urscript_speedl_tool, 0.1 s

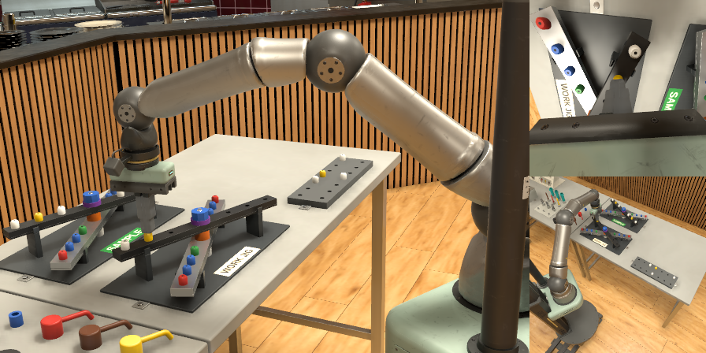R -238 517 1233, 0 100 0, -96 0 29, 0. Base. Camera 1422, -1 33 94, 100 4 0

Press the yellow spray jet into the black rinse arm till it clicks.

speedl(in_tool([0.000, -0.002, 0.041, 0.00, 0.00, 0.00]), a=5)
rq_move(255)
set_base([0.000, 0.000, 0.00])
